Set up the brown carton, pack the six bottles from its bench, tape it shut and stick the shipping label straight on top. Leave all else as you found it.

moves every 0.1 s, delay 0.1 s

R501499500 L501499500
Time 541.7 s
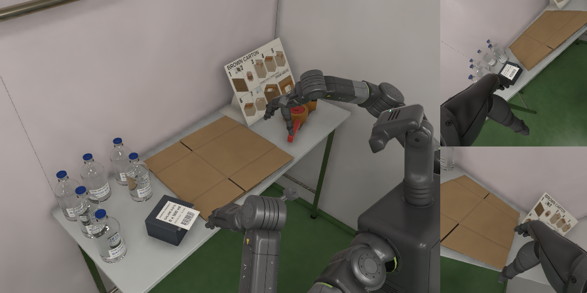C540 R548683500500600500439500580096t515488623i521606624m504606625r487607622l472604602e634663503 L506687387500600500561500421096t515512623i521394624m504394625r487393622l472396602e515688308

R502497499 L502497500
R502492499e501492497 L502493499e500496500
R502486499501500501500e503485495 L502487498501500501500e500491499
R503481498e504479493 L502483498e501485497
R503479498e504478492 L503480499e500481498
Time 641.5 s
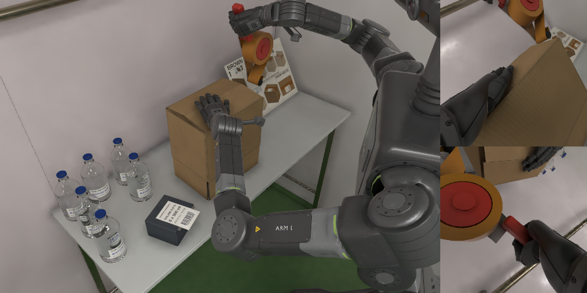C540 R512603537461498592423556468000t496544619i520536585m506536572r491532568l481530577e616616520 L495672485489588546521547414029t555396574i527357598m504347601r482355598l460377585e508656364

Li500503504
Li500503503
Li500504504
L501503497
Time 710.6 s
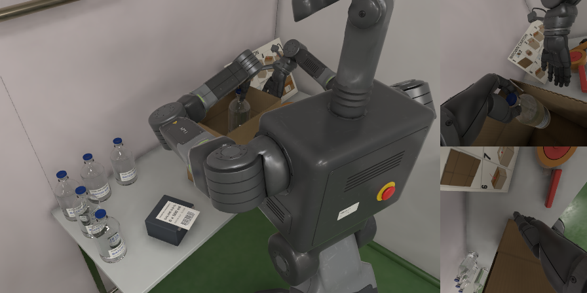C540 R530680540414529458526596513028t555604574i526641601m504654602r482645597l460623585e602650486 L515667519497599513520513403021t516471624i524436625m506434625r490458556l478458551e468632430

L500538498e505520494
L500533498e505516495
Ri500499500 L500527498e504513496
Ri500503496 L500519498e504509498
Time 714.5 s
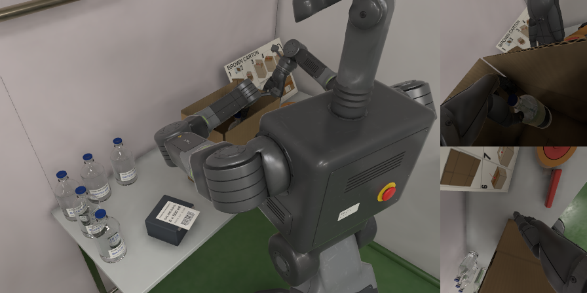C540 R530680540414529458526596513028t555604574i526640601m504654602r482645597l460623585e602650487 L515685519497599513519514403047t515484624i524422626m507422625r490460566l479461560e469642427

L499442491m499498500e490472506
L498437487e489470505
L491443479499500499500m500501500e482475498
L480452470499499498500
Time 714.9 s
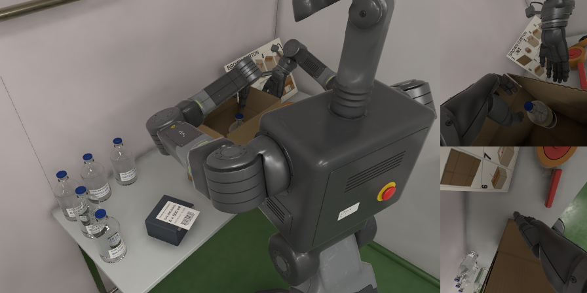C540 R530680540414529458526596513028t555604574i526640601m504654602r482645597l460623585e602650487 L514662515497599514520514403048t515484624i524422626m506420625r490460566l479461560e463631428

L466466459498499497500
L457480452497499496500
L451490448496499496500e455502457
L449493446496499496500e455500450
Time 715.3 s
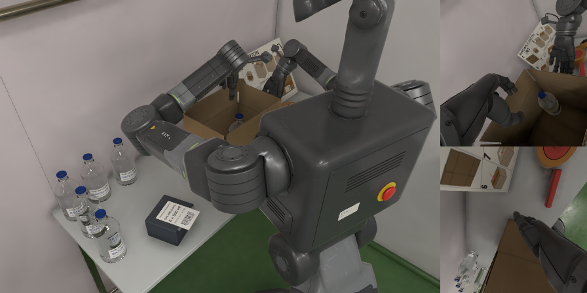C540 R530680540414529458526596513028t555604574i526640601m504654602r482645597l460623585e602650487 L500650498501599511522511403047t515484624i524422626m506422625r490460566l479461560e446630415

L449495446496499496500e459500445
L449498446496499496500e463500439
L449501445496499496500
L449504445496499496500
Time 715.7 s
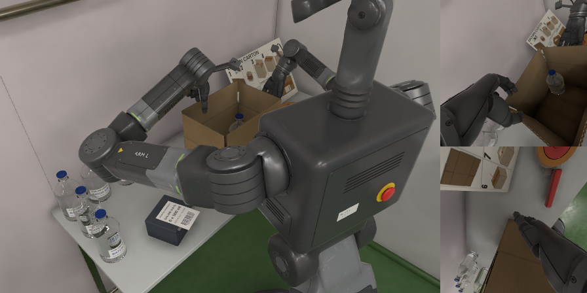C540 R530680540414529458526596513028t555604574i526640601m504654602r482645597l460623585e602650487 L479649476506600507524505403047t515484624i524422626m506422625r490460566l479461560e430629389

L449506446496499496500
L449509447496499496500
L450512447496499497500
L451515447496499497500
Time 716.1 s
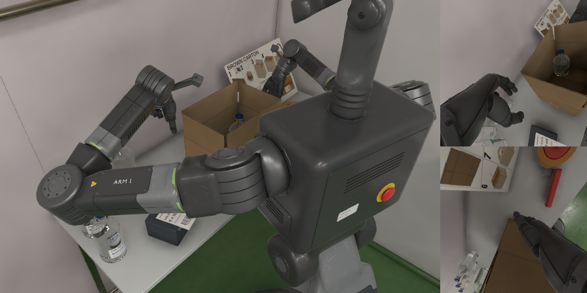C540 R530680539414529458526596513028t555604574i526640601m504654602r482645597l460623585e602650487 L458652454512599502526499403047t515484624i524422626m506422625r490460566l479461560e424626357

L452517448496499496500
L452519449496499496500
L452521450497499497500
L453523451497499497500
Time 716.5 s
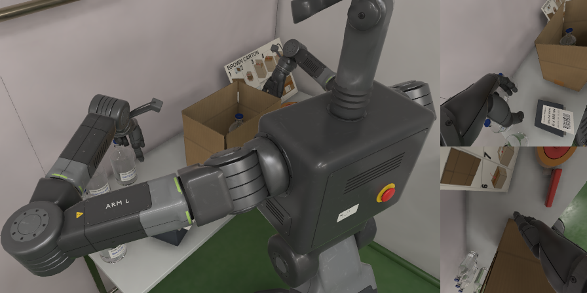C540 R529680539414529458526596513028t555604574i526641601m504654602r482645597l460623585e602650487 L437660432517598497526493404047t515484624i524422626m506422625r490460566l479461560e429614329

L455524453497499497500
L458526456497498497500
L468528466497499498500
L478530476
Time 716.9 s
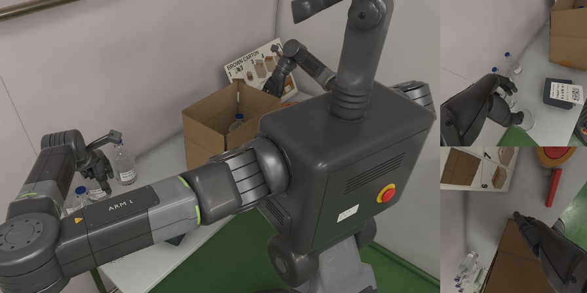C540 R529680539414529458526596513028t555604574i526641601m504654602r482645597l460623585e602650487 L419671413522597494528488405047t515484624i524422626m506422625r490460566l479461560e434605319

L490525488499500500500
L497517496
L502508500
L502501500
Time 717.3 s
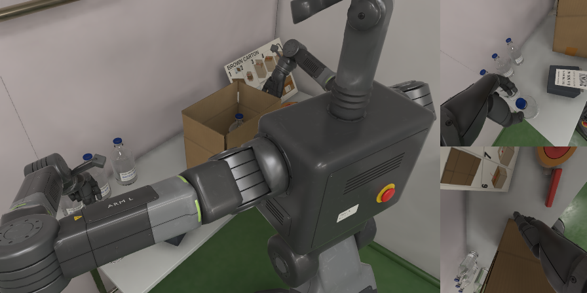C540 R529680539414529458526596513028t555604574i526641601m504654602r482645597l460623585e602650487 L414681409523597492528486405047t515484624i524422626m506422625r490460566l479461560e433606319

hold
hold
Ri500499500
Ri500503496 L502499500
L503499501
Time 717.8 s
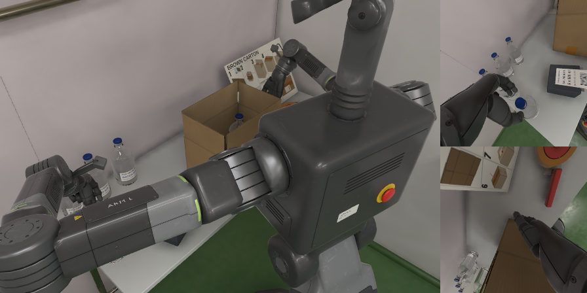C540 R529680539414529458526596513027t555604574i526639602m504654602r482645597l460623585e602650487 L414681409522597492528486405047t515484624i524422626m506422625r490460566l479461560e433606319

L503499501
hold
hold
Ri500499500 L502506500t500496500i500505500m500505500
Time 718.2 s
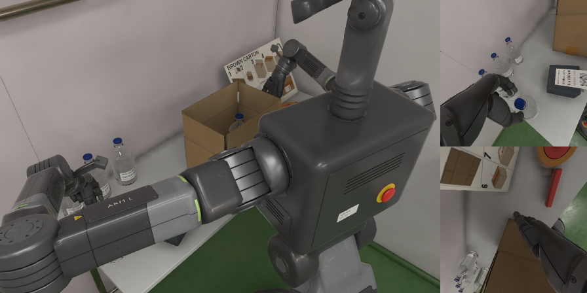C540 R529680539414529458526596513028t555604574i526641600m504654602r482645597l460623585e602650487 L415681409522597492528486405047t515484624i524422626m506422625r490460566l479461560e433606319

Ri501503496 L502514499t500495500i500506500
L502523499i500506500m500505500
L501525499t500496500i500506500m500505500
L501519500t500496500i500506500m500505500
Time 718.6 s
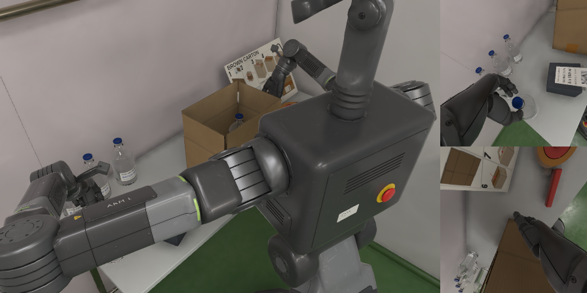C540 R529680539414529458526596513028t555604574i527641601m504654602r482645597l460623585e602650487 L415688409522597492528486405036t515479624i524429626m506428625r490460566l479461560e432608321

L501511500t500496500i500506500m500505500
Ri500499500 Lt500496500i500506500m500505500
Lt499496500i499506500m500505500
Ri500503496 Lt499496500i499501500m500501500
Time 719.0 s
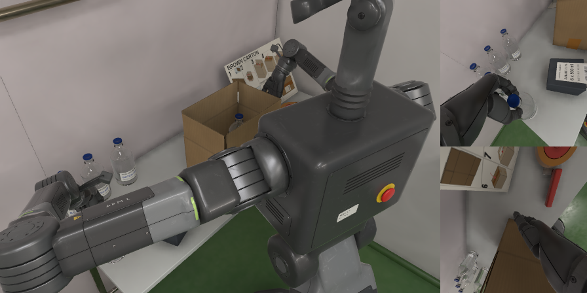C540 R529680539414529458526596513027t555604574i526639602m504654602r482645597l460623585e602650487 L415693409522597492528486405026t515475624i524435626m506433626r490460566l479461560e432610322

L501499499t500495499i499505499m500503499
Lt502485496i499510497m500508497r500500498l500499498
Lt503475492i498515495m500513495r500500497l501500497
Lt503473490i497516494m499515494r500500497l501499497
